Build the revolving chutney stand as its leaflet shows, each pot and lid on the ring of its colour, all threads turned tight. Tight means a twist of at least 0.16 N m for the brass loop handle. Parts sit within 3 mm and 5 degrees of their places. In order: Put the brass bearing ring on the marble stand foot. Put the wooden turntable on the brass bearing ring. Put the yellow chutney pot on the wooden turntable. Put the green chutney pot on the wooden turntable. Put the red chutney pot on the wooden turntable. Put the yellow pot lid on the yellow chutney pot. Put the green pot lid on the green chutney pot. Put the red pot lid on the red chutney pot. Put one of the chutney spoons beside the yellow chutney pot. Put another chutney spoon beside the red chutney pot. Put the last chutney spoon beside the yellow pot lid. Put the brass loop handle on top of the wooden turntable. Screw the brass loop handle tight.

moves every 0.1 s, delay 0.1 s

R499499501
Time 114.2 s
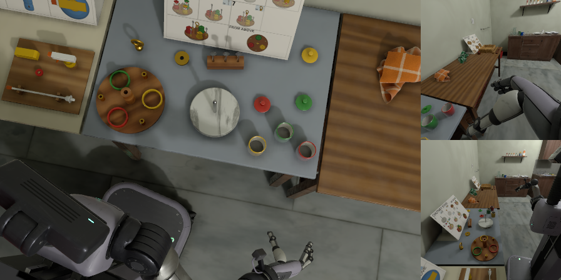C579 R545778243514564576596511473081t513490603i518589604m503590605r489590602e493816191

B498498506
B492494521
B485489539
B480485553
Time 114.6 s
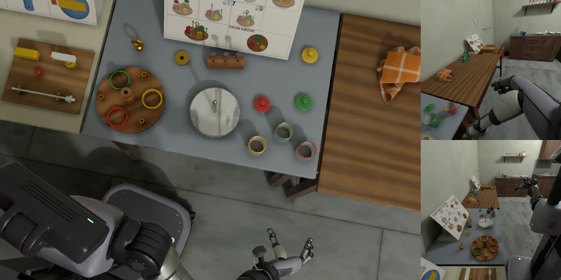C579 R545778246512564576596511476081t513490603i518589604m503590605r489590602e495816192

B478483559
B479484555
R499500502 B484488541
B492494521
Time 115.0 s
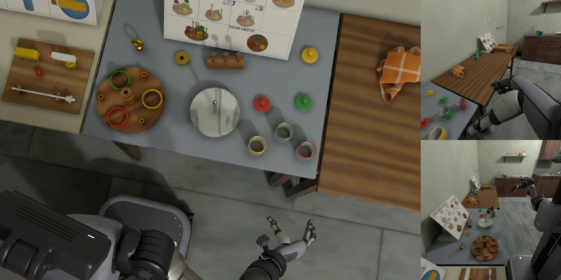C579 R546778254501564577599511490081t513490603i518589604m503590605r489590602e504816194

hold
hold
hold
hold
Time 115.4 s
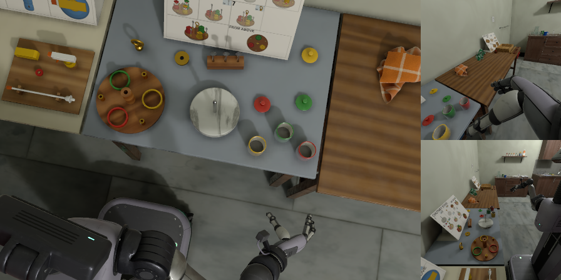C579 R545778257498564577599511494081t513490603i518589604m503590605r489590602e506816195

hold
Rm500497500
Ri498500500m500480498r500487501
Ri496500500m501457483r500463494
